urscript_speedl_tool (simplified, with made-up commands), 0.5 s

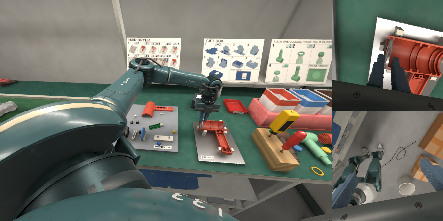R 394 146 -138, 0 100 0, 68 0 -73, 110. L 201 421 443, 0 100 -1, 100 0 -10, 13. Base. Head 47 39. Camera 520, 0 63 78, 100 0 0

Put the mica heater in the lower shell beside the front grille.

right: speedl(in_tool([0.000, 0.000, 0.000, 0.00, 0.00, 0.00]), a=5)
right: rq_move(0)
left: speedl(in_tool([-0.015, -0.086, -0.056, -0.01, 0.01, -0.21]), a=5)
left: rq_move(213)
set_base([0.000, 0.000, 0.000])
set_head([0.00, 0.00])
